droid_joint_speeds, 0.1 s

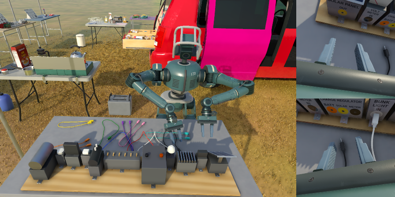R joints 107 32 -124 106 -125 42 74, 561 -88 85, 60 24 -76, 36 -93 0, 42. L joints 100 33 -107 111 -128 71 89, 538 102 117, 65 0 -76, -1 -100 0, 42. Torso joints 310. Base. Camera 1382 -278 894, -85 0 -52, -1 100 2

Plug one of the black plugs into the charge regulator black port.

[0.00, -0.01, 0.00, -0.01, 0.01, 0.00, 0.00, 0.62, 0.00, 0.01, 0.00, 0.00, 0.00, -0.01, -0.01, 0.62, 0.000, 0.001, 0.045, 0.00]
